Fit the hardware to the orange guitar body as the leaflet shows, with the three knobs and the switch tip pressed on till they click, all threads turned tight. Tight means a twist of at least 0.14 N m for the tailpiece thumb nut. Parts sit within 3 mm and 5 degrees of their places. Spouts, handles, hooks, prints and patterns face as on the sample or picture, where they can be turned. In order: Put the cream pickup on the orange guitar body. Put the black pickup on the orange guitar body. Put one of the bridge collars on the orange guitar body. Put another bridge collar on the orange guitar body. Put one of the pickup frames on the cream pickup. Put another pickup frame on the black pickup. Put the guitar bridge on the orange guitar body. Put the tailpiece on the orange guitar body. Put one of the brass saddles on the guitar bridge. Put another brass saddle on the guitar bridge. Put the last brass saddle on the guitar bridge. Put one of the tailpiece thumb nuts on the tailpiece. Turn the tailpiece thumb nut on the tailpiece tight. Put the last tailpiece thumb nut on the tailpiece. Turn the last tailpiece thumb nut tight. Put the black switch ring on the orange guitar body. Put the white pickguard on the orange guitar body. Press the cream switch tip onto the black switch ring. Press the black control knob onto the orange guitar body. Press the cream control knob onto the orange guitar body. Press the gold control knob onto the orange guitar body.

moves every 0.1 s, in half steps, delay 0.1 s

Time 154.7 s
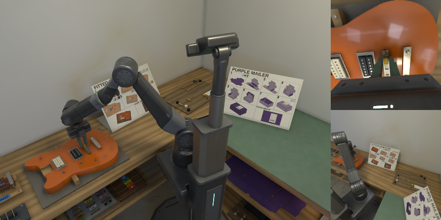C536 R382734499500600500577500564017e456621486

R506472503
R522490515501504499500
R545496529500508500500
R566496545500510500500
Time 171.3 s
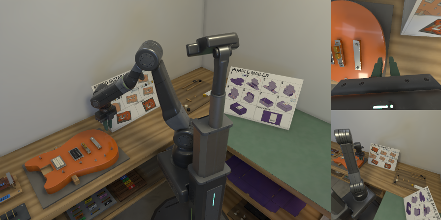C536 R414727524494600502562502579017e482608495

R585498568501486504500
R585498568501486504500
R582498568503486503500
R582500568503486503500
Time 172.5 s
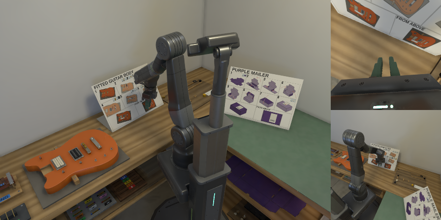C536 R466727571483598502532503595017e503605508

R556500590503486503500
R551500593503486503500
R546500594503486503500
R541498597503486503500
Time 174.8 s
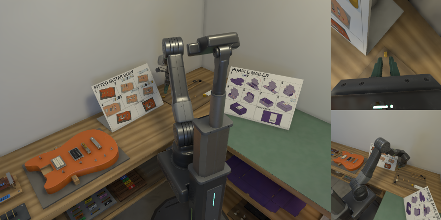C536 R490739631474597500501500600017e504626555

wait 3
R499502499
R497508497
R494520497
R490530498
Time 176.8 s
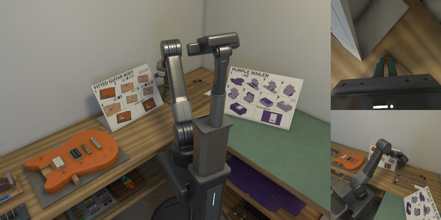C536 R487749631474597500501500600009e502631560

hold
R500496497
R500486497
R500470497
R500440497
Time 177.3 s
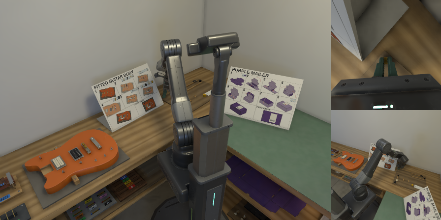C536 R487748631474597500501500600009e502630560

R500416492
R501412466500504500500
R501426438500508500500
R500454411500512500500
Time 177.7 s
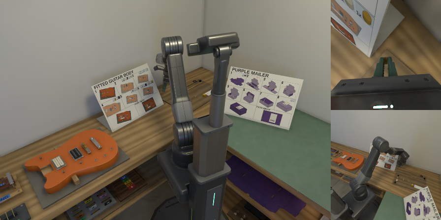C536 R487733628474597501502500600009e504622550

R496482395499514499500
R491496389499516499500
R487500388500516500500
R481500388499514501500
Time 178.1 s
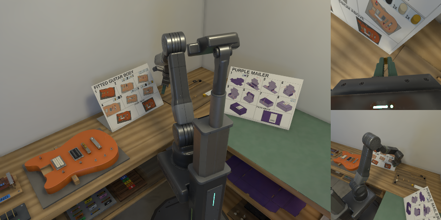C536 R486727606475597504512500599009e506612532

R474498389499514501500
R465498392499514499500
R458498396499516499500
R451500400500516500500
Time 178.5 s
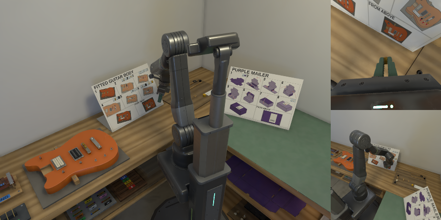C536 R480727582475597506524500597009e507605513

R445500403499514501500
R440500408499514501500
R431498414499514501500
R425498417499514501500
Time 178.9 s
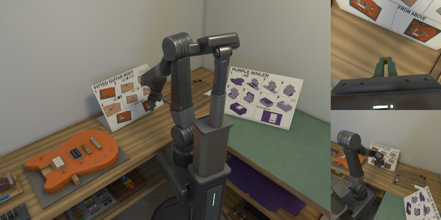C536 R469727561477597509535500594009e509602499

R421500421499516501500
R418500426499516501500
R414500430499514501500
R409500432500514500500
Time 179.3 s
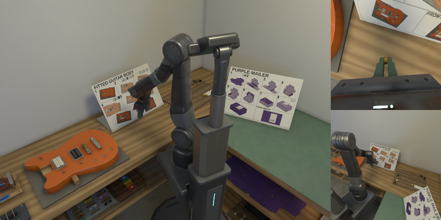C536 R452727544478597512546500589009e509602493

R408500433501516501500
R409500435500516503500
R409498435499514501500
R408498436499514501500
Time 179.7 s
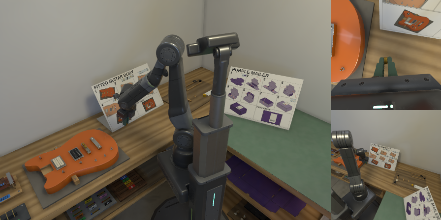C536 R432727529479597515556499583009e501603492

R408500436499516501500
R409500435499516501500
R412500432500514500500
R417500428500514500500
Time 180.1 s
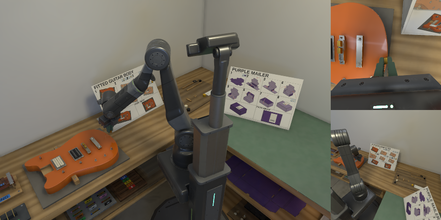C536 R412727514481597517565500576009e488606488

R421502424499514501500
R429508424499514501500
R439518428500514500500
R457522450500510500500
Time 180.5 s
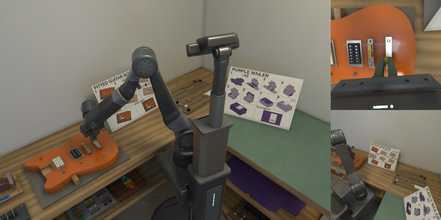C536 R395728498483597519573499568009e474611481

R478522471499504501500
R495512489
R500504497
hold
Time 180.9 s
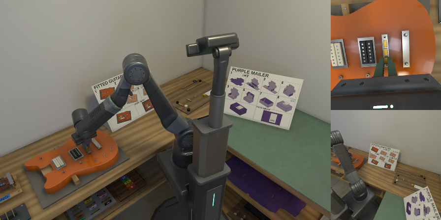C536 R388732490484597520576500565009e467615477

hold
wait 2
R503498503
R504500504
hold
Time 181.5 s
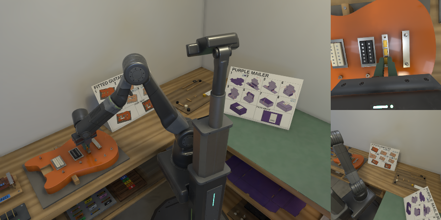C536 R388732490483597520576500565009e467615477

hold
R501498501
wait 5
R503500500
R503504500500502500500
R503506500
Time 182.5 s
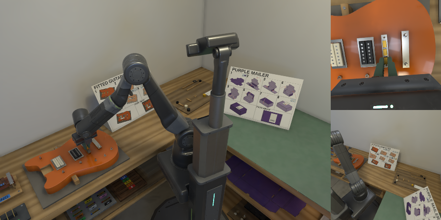C536 R389733490484597520576500565009e467615477

R503506500
R501506501
R501508501
R501510501
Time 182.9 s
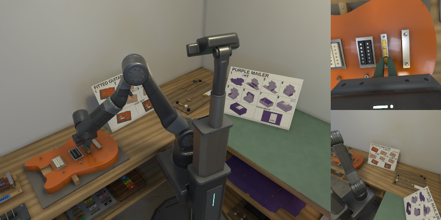C536 R389734490484597520577500564009e466615477

R501500501
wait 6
R501500501
R500502503
R499504501
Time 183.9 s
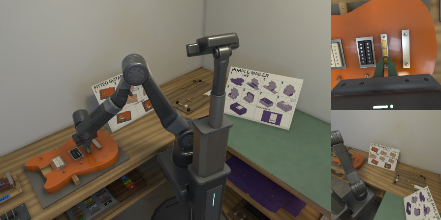C536 R389734490484597520577500564009e467615477

hold
R501500499
hold
hold
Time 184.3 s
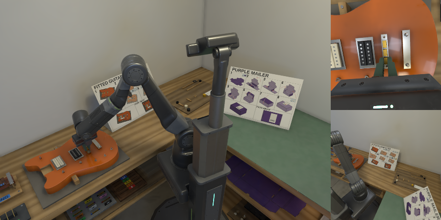C536 R388735490484597520577500564009e466616477

R503498500
hold
R506498500
R504498501
R504498501
R503498503
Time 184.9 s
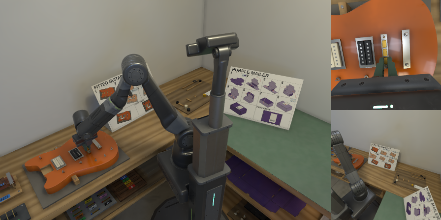C536 R389734490483597520577500564009e466615477

hold
R501500501
R501504501
hold
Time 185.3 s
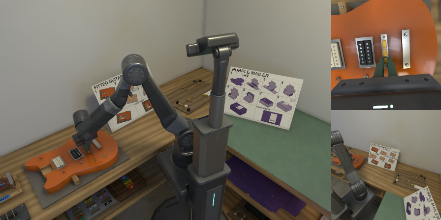C536 R389734490484597520577500564009e466615477

R501502499
hold
hold
R501498501
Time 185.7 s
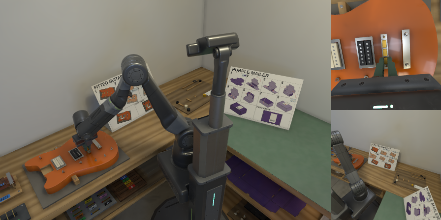C536 R389735490484597520577500564009e466616477

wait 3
R503500500500500500510
R503500500500500500508
hold
hold
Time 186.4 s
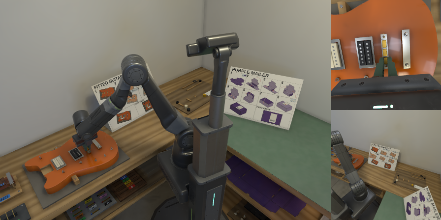C536 R389735490484597520577500564009e466616477

R500496500
R500478500
R501458501
R504460501
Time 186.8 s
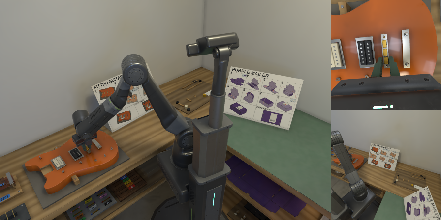C536 R389733490484597520577500564017e467615477

R506476506
R517490517
R533496535499500499500
R553498555
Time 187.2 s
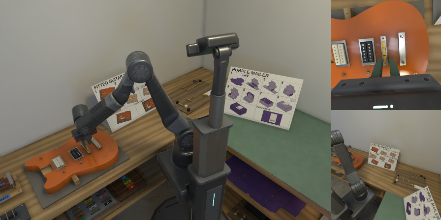C536 R390727492484597520577500564017e471613479

R567498569496500499512
R575500575
R575500575497502497500
R575498575496502496500
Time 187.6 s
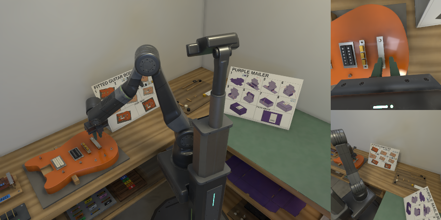C536 R404727505485597517577501564017e480608485

R575498575
R575500575499500496500
R574500574499500496500
R575500575496502496500
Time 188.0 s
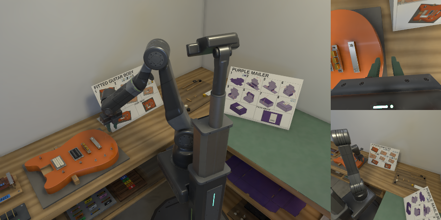C536 R420727522487598515577500564029e489605491

R575498575
R575498575497500497500
R575498575499500496500
R575500575499500496500
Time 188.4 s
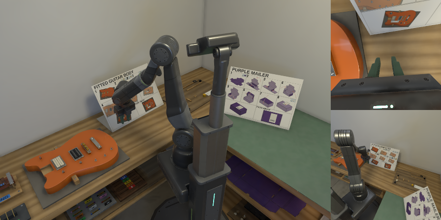C536 R436727538489599512577501563029e497604495

R574500574497500497500
R575498575496502496500
R573498576
R573500576499500496500
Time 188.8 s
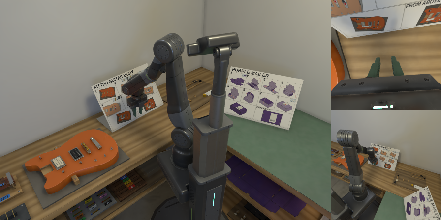C536 R452727554491599509578501563029e501604500

R573500576497500494500
R573498576
R572500575497502497500
R572500575497502497500
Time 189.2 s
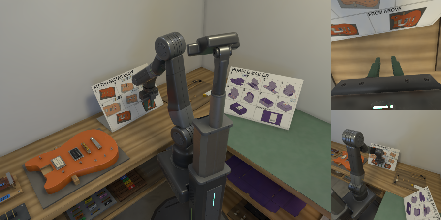C536 R468727571494600507578501563029e502604507

R573500576497500494500
R575498575497500494500
R573498576
R573500576499500496500
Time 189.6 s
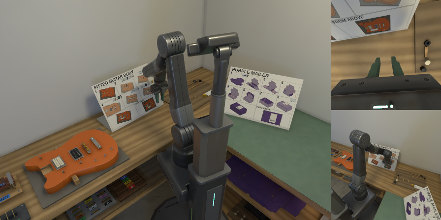C536 R484727587496600504578501563029e503607518

R572502575497500494500
R572512575496500496500
R572526572497502497500
R561544558
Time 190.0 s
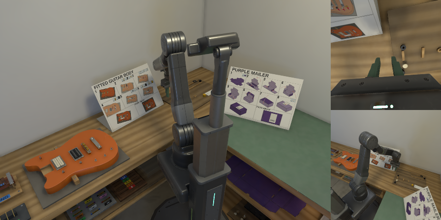C536 R500728604498600501578501563029e506611531

R543554542500500497500
R522544523
R508526509
R501510499
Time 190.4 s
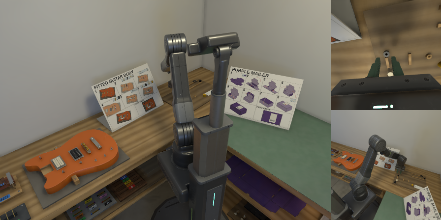C536 R510739614500600500578500562029e507618545

hold
hold
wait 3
R499498496
R497498494
